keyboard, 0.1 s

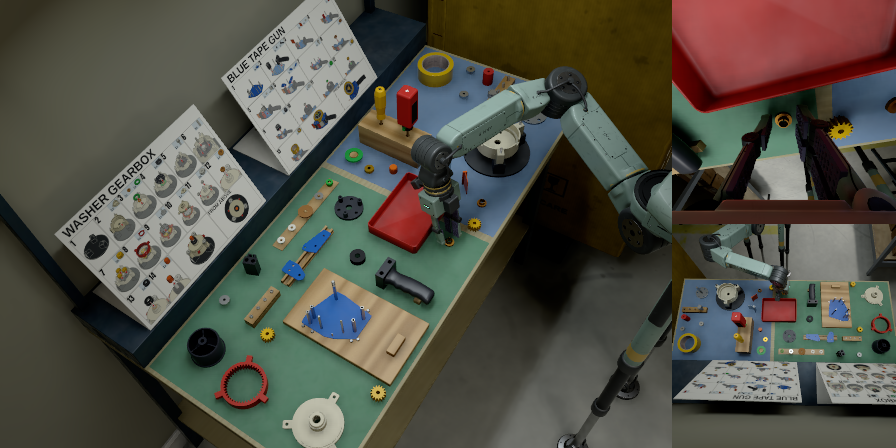R 142 1313 924, 15 97 -18, 76 0 65, 30. Base. Camera 1343, -8 80 59, 100 10 0

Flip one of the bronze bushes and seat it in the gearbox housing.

> f2
